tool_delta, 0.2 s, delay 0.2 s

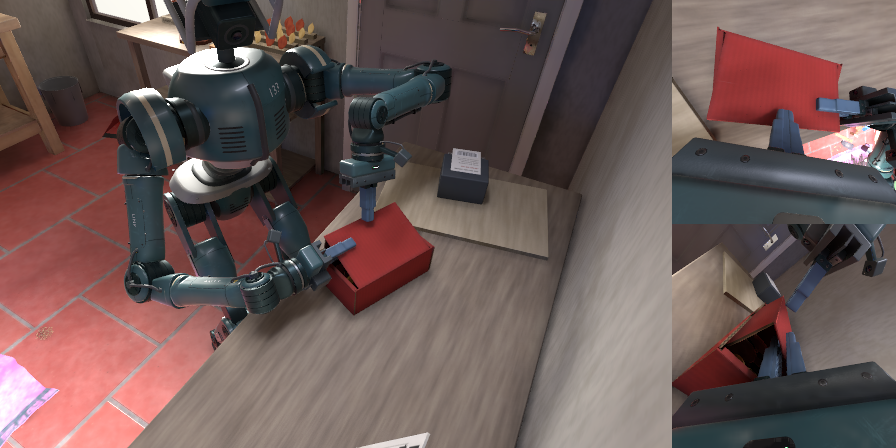R 35 636 656, 78 1 62, 25 -92 -30, 8. L 77 601 716, 4 94 -35, -82 -17 -55, 0. Base. Camera 742, 1 66 75, 100 -2 0

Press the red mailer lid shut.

R500498500501500501498 L508496509500500500501 B500500500
